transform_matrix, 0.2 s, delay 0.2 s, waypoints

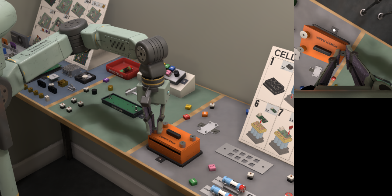R 444 -416 73, 0 0 -100, -13 99 0, 15. Base. Camera -648 -953 856, 78 40 -49, 43 -90 -5
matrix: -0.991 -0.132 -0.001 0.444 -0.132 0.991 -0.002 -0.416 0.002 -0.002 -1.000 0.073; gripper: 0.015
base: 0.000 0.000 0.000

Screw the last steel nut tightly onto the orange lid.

matrix: -0.924 0.381 -0.002 0.445 0.381 0.924 -0.001 -0.416 0.002 -0.002 -1.000 0.074; gripper: 0.008
base: -0.001 0.000 0.000
